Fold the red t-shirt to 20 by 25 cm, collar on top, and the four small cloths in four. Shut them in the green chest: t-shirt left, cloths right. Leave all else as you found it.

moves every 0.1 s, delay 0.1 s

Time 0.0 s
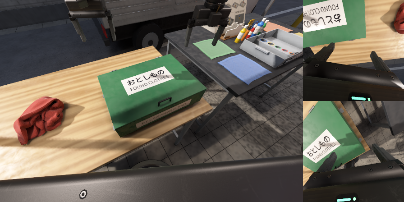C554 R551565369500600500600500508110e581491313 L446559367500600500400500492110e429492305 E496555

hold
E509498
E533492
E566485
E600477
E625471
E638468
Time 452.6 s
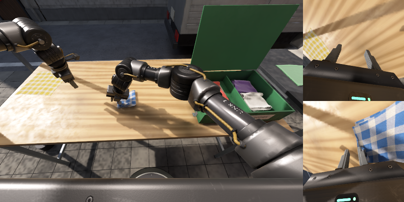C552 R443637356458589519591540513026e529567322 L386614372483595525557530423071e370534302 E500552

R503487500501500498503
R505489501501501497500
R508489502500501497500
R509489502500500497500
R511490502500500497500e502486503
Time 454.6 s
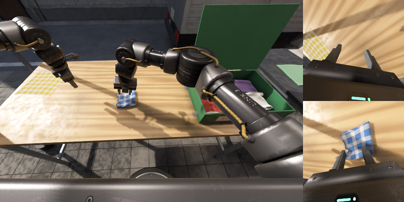C552 R461626361477595521597521513048e533554325 L386613372483595525557530423071e370533302 E500552

R527518506499500488500
R519522505499500491500
R510521503500500494500
R505515502
R501507501
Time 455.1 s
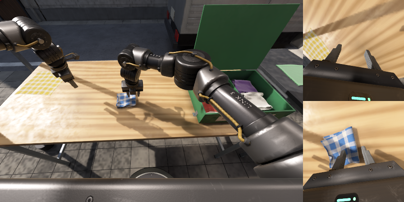C552 R471635364492598521599505513048e530557324 L386613372483595525557530423071e370533302 E500552

hold
hold
R500501499
R500505500
R500510502
R500512502
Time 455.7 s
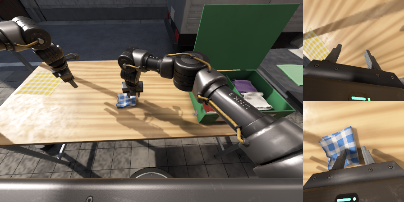C552 R472637364492597521599505513048e530558324 L386613372483595525557530423071e370533302 E500552

R500513502
R499512502
R499512502
R500508501
R500505501
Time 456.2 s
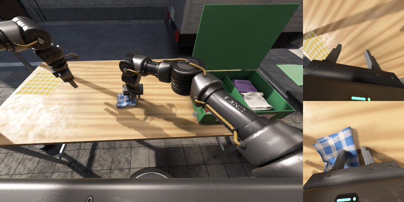C552 R471644365492598521599505513048e528562323 L386613372483595525557530423071e370533302 E500552

R500504500
R500503500
hold
R500503500499500501488
R498502500
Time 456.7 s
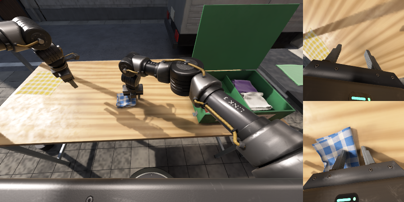C552 R471644365493598521599504513048e527562323 L386613372483595525557530423071e370533303 E500552

R496502499500500501476
R494502499
R496502499500500500490
R495502499500500500490
R495502500500500500493
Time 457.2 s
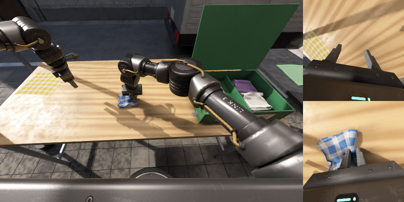C552 R469644365492597521599505513015e526562322 L386613372483595525557530423071e370533303 E500552

R495502499500500500493
R495502499500500500495
R496502499500500500495
R498502500500500500495
hold
